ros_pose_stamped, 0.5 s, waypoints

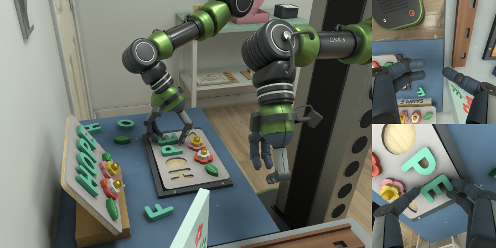R 440 -49 790, 0 0 -100, 79 -61 0, 54, tips 0 -36 145, 12 40 146, -12 30 145. L 375 290 882, 0 0 -100, 30 95 0, 27, tips 0 23 129, 12 -21 131, -12 -21 131. Base. Camera 709 667 1268, -35 -79 -50, -91 41 0
right_pose: {position: {x: 0.4403, y: -0.0493, z: 0.7897}, orientation: {x: 0.898, y: 0.440, z: 0.001, w: 0.001}}
right_gripper: {position: 0.0541}
right_thumb: {thumb_x: 0.0000, thumb_y: -0.0359, thumb_z: 0.1450}
right_index: {index_x: 0.0115, index_y: 0.0402, index_z: 0.1465}
right_middle: {middle_x: -0.0115, middle_y: 0.0303, middle_z: 0.1455}
left_pose: {position: {x: 0.3750, y: 0.2900, z: 0.8816}, orientation: {x: 0.152, y: 0.988, z: -0.001, w: 0.001}}
left_gripper: {position: 0.0270}
left_thumb: {thumb_x: 0.0000, thumb_y: 0.0227, thumb_z: 0.1292}
left_index: {index_x: 0.0115, index_y: -0.0214, index_z: 0.1306}
left_middle: {middle_x: -0.0115, middle_y: -0.0213, middle_z: 0.1307}
base: {forward: 0.0000, left: 0.0000, turn_left: 0.000}

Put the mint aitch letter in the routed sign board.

right_pose: {position: {x: 0.4857, y: -0.0920, z: 0.8195}, orientation: {x: 0.941, y: 0.337, z: 0.016, w: 0.005}}
right_gripper: {position: 0.0656}
right_thumb: {thumb_x: 0.0000, thumb_y: -0.0415, thumb_z: 0.1450}
right_index: {index_x: 0.0115, index_y: 0.0412, index_z: 0.1465}
right_middle: {middle_x: -0.0115, middle_y: 0.0405, middle_z: 0.1459}
left_pose: {position: {x: 0.3748, y: 0.2898, z: 0.8816}, orientation: {x: 0.152, y: 0.988, z: -0.001, w: 0.001}}
left_gripper: {position: 0.0272}
left_thumb: {thumb_x: 0.0000, thumb_y: 0.0228, thumb_z: 0.1291}
left_index: {index_x: 0.0115, index_y: -0.0215, index_z: 0.1305}
left_middle: {middle_x: -0.0115, middle_y: -0.0212, middle_z: 0.1306}
base: {forward: -0.0001, left: 0.0001, turn_left: 0.000}
